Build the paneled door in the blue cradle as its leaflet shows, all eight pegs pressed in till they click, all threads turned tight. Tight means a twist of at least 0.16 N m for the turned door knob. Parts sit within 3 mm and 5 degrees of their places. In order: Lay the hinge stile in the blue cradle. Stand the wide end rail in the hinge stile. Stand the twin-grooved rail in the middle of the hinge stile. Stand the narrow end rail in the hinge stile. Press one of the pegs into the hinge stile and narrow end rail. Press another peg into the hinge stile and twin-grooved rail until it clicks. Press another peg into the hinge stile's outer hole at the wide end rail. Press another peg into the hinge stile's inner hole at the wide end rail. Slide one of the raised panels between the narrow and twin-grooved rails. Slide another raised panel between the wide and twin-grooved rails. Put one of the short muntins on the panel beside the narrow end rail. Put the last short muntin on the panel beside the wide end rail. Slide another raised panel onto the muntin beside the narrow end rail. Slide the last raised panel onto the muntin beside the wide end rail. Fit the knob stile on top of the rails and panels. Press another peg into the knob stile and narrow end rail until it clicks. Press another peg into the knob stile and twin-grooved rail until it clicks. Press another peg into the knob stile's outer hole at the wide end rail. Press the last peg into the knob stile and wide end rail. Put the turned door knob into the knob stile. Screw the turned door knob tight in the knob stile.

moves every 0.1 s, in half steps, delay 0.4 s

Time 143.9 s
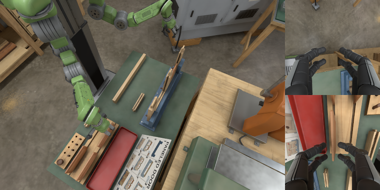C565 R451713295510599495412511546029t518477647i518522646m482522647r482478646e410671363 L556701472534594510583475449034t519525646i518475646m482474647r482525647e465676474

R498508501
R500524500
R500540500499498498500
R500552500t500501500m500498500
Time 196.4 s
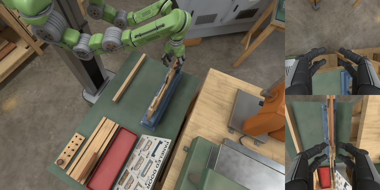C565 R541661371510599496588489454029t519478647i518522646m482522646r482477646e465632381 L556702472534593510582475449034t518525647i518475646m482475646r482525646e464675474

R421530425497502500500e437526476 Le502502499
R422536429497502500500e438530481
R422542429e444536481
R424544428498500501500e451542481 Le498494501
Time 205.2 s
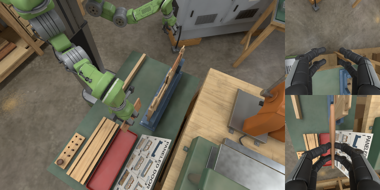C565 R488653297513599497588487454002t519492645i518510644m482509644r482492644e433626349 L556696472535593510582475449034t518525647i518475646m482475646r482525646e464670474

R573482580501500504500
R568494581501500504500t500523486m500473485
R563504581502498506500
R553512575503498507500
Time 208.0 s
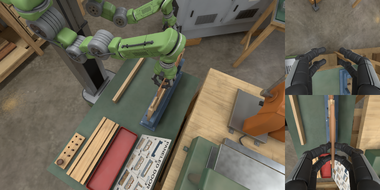C565 R526654339503600500589497455002t519492645i518510644m482509644r482492644e458621365 L556696472535593510582475449034t518525647i518475646m482475646r482525646e464670474

hold
Rt500524485i500471484m500472485
Ri500471483m500472484r500530481
hold
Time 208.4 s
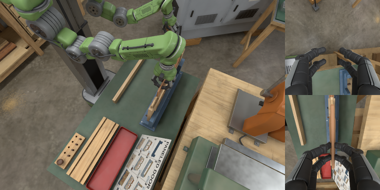C565 R526657339502600500589498455002t518492645i518510644m482509644r482492644e458622365 L556696472534593510582475449034t518525647i518475646m482475646r482525646e464670474

R497502500
R497512500
R497528500
R497546500e500538500
R496558501e495540504
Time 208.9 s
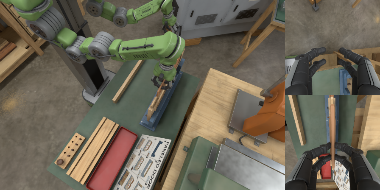C565 R526657339502600500589498455002t518492645i518510644m482510644r482492644e458623365 L556696472535593510582475449034t518525647i518475646m482475646r482525646e464670474

R497556500i500472484m500473485r500529482e494536505
R497544500e497530503 Le502494499
R497532500e498522501
R496522501e498512501
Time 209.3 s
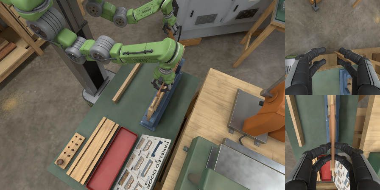C565 R526663339502600500589498455002t518493645i518510644m482510644r482492644e458628365 L556696472535593510582475449034t518525647i518475646m482475646r482525646e464670474

R496512501
R497506500
hold
hold
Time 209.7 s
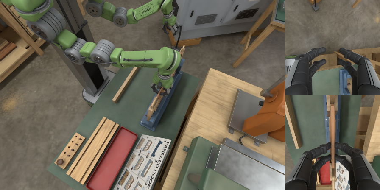C565 R526674339502600500589498455002t518493645i518510644m482510644r482492644e457635365 L556696472535593510582475449034t518525647i518475646m482475646r482525646e464670474

Rt500520488i500475487m500476488r500525485 L491504489500500503500
R497498500t500509496i500489496m500490496r500511495 L483508475
Rt500499500i500500501m500500501r500500501 L470516460499500506500
Rt500499500i500501500m500501500r500499500 L459522446499498511500
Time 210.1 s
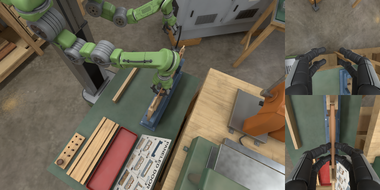C565 R526675339502600500589498455002t518493645i518510644m482510644r482492644e456636366 L556696472535593510582475449034t518525647i518475646m482475646r482525646e464670474

R496496501t500499499i500502499m500501499r500499499 L449528431497498513500
R497490500t500499499i500502499m500502499r500499499 L440534420496498514500
R497478500499498498500t500496500i500504500m500504500r500496500 L435534416496498514500
R493466501499496498500i500503501 L432534419497498513500
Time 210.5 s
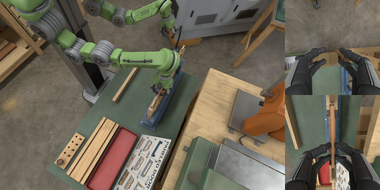C565 R526675339502600500589498455005t518490646i518511645m482511645r482490645e456636366 L551699466531595510583478449034t518525647i518475646m482475646r482525646e463670473

R488460502499490498500i500501501m500501501r500498501 L427532423496498511500
R484460503497484497500t500498501i500500501m500501501r500498501 L423530424495498509500
R476470502498478494500t500498501i500501501m500501501r500498501 L420526426495500507500
R470482501498470494500t500498501r500498501 L418526427495500507500
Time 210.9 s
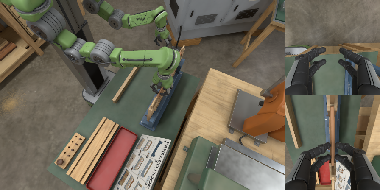C565 R526672339503600500590498456011t518487645i518514645m482514645r482487645e456634366 L539706449522597508586485451034t518525647i518475646m482475646r482525646e458672471

R466494499498466494500m500501501 L415524430495500507500
R465500498496464495500m500501501 L413524431492500506500
R465504495495462494500t500499500r500499500 L413524434492500506500
R464506493495462494500 L414524435492500506500
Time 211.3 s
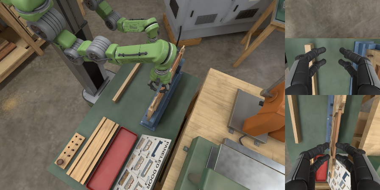C565 R523665339506600499595494468015t518485646i518516646m482515646r482485646e453630367 L522713432516598506587489452034t518525647i518475646m482475646r482525646e452674470

R461510490495462494500 L413526437492500506500
R460510489495462494500e466530499 L414526438492500506500e494510499
R456514484498462494500 L424524443492500506500
R455518480498464494500 L435522452494500505500
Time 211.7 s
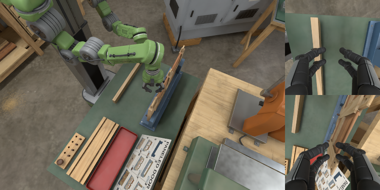C565 R516666338512599498599488496017t518483647i518516646m482517647r482484646e445633368 L504718418513599503588490453034t518525647i518475646m482475646r482525646e447677471

R454520475495464494500 L454516465493500503500
R452522472495462494500 L470510478
R448526470495462494500 L484504490
R445530467495464494500
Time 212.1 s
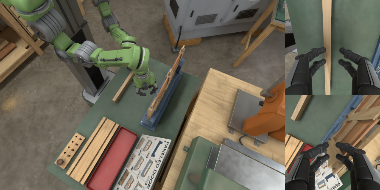C565 R507668335518598499596483524017t518483646i518516646m482517647r482483646e436639368 L487724405509600499588491454034t518525647i518475646m482475646r482525646e445680471

R441534462497464493500
R439536459497462493500
R436538456497462493500
R434538456494462492500
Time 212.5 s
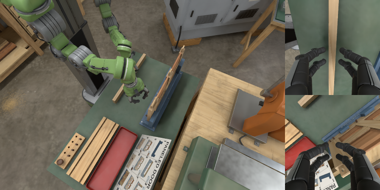C565 R498673329523597501586480547017t518483646i518516646m482517647r482483646e427646368 L481726401508600496588491454034t518525647i518475646m482475646r482525646e444682471

R431540456494462492500
R428540455495464491500
R425540455495464491500
R424542456494464492500
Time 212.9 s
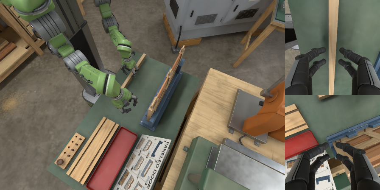C565 R484682319528596506565476572017t518483646i518516646m482517647r482483646e419653366 L481726400508600496588491454034t518525647i518475646m482475646r482525646e444682471

R420542459494464492500
R419544460494462492500
R421542463492462491500
R423542465492464491500
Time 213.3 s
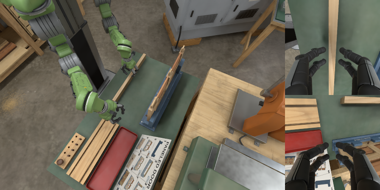C565 R468691309533594511541475588017t518483646i518516646m482517647r482483646e411656365 L481726400508600496588491454034t518525647i518475646m482475646r482525646e444682471

R421542466491464489500
R421540469491464489500
R421540472491464489500
R425540473490464490500
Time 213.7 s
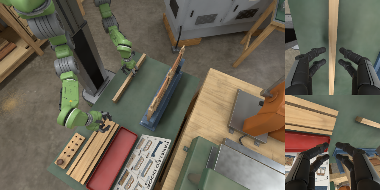C565 R452700300536592517513477596017t518483646i518516646m482517647r482483646e405657362 L481726400508600496588491454034t518525647i518475646m482475646r482525646e444682471

R426540475490464490500
R427540477490464490500
R428538478488464489500
R430538480488466489500
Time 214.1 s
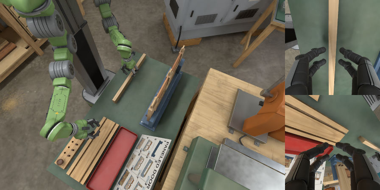C565 R435709293539589522485483597017t518483646i518516646m482517647r482483646e401657357 L481726400508600496588491454034t518525647i518475646m482475646r482525646e444682471

R438534483490470490500
R447528486491474492500
R461520490493480495500
R475512494495488497500
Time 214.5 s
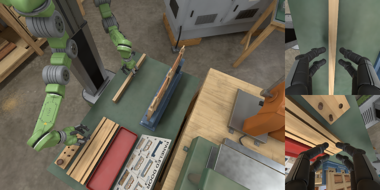C565 R419718288541587526459492591017t518483646i518516646m482517647r482483646e396657350 L481726400508600496588491454034t518525647i518475646m482475646r482525646e444682471

R487504500497494500500
hold
hold
hold
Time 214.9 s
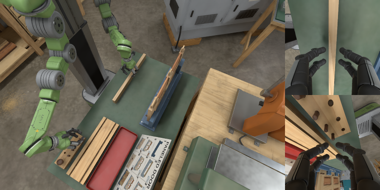C565 R410724285541586529444499583017t518483646i518516646m482517647r482483646e391656343 L481726400508600496588491454034t518525647i518475646m482475646r482525646e444682471

hold
hold
R501498502 L500500503
R503498503 L501500504
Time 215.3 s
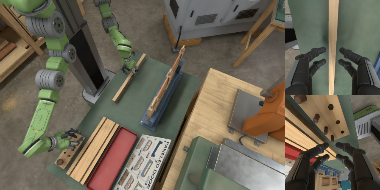C565 R408725285541587529442500581017t518483646i518516646m482517647r482483646e391656342 L481726400508600496588491454034t518525647i518475646m482475646r482525646e444682471

Re502534509
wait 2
R500498503
Re499516506 L500504503
L500512503
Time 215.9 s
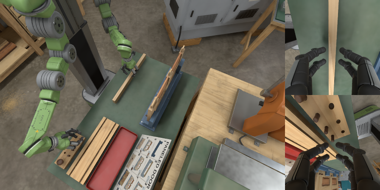C565 R409725285541587529442500581017t518483646i518516646m482517647r482483646e391657342 L481726401508600496588491454034t518525647i518475646m482475646r482525646e444682471

L501522502
L501530502
L501530502t500494500i500505500m500505500r500495500
L500520503t500489500i500510500m500510500r500489500
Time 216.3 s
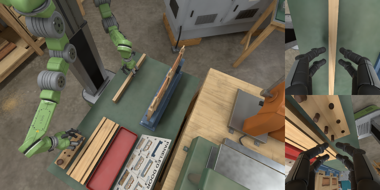C565 R409725285541587529442500582017t518483646i518516646m482517647r482483646e391659343 L481727401508600496588491454034t518525647i518475646m482475646r482525646e444682471

L500510503t500489500i500511500m500511500r500489500
Lt500496498i500507498m500507498r500493498
Lt500485493i500522490m500522490r500479490
Lt500473484i500538477m500538477r500463477
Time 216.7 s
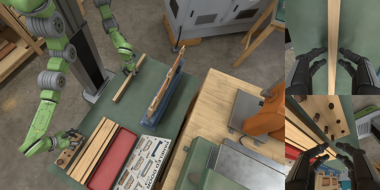C565 R409725285541587529442500581017t518483646i518516646m482517647r482483646e391659343 L481732401508600496588491454032t518524647i518476646m482476646r482524647e444685471

Lt500467479i500544469m500544469r500455468
Lt500467480i500544470m500544470r500456469
L500492503t500469481r500457470
L500480503
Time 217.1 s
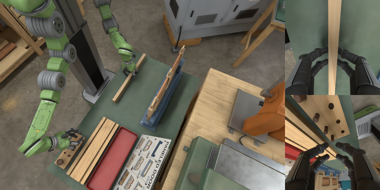C565 R409725285541587529442500582017t518483646i518516646m482517647r482483646e391659343 L481734401508600496588491454017t518516646i518483646m482483646r482516646e444685472

L498462501
L498446501
L498438501
L500442503
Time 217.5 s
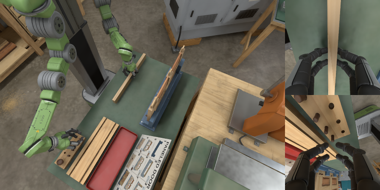C565 R409725285541587529442500581017t518483646i518516646m482517647r482483646e391659343 L481734401508600496588491454015t518515645i518484645m482484645r482515645e444685472

L500460503
L498480501
hold
hold
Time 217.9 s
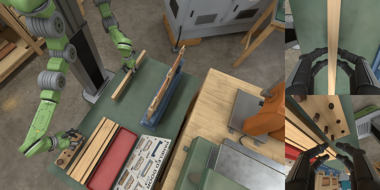C565 R409725285541587529442500581017t518483646i518516646m482517647r482483646e391659343 L481722401508600496588491454015t518515645i518484645m482484645r482515645e444682471

hold
L507488497
L518478491501500502500
L531464480
L541452472
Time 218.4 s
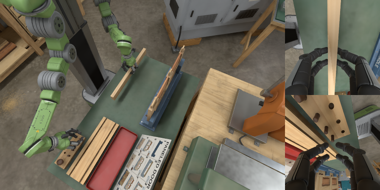C565 R409725285541587529442500582017t518483646i518516646m482517647r482483646e391659343 L481719401508600496588491454015t518515645i518484645m482484645r482515645e445679470

L552438463500500503500
L561428461
L564422458500500503500
Re499502498 L564422458e549426440
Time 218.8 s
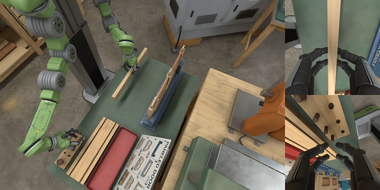C565 R409725285541587529442500582017t518483646i518516646m482517647r482483646e391659343 L485715398507600497588492454015t518515645i518484645m482484645r482515645e447677465

L563420460500500500500
L563418460500500500500
L561418461
L561416461
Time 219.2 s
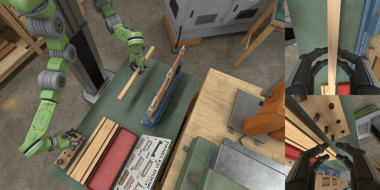C565 R409725285541587529442500582017t518483646i518516646m482517647r482483646e391659343 L496703391505600497588494454015t518515645i518484645m482484645r482515645e457666452

L562418463
L564416464
L563418467
L565418468497500500500
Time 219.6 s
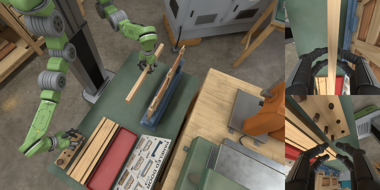C565 R409725285541587529442500582017t518483646i518516646m482517647r482483646e391659343 L510686381504600499589496454015t518515645i518484645m482484645r482515645e467649440

L561428471
L555440476t500469482i500545469m500544469r500458471
L542460482
L531476488
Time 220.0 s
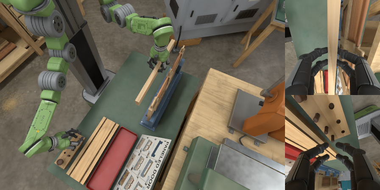C565 R409725285541587529442500582017t518483646i518516646m482517647r482483646e391659343 L525667372503600499589497454015t518515645i518484645m482484645r482515645e479632429

L519490495
L509498498499500498500
hold
L498500501
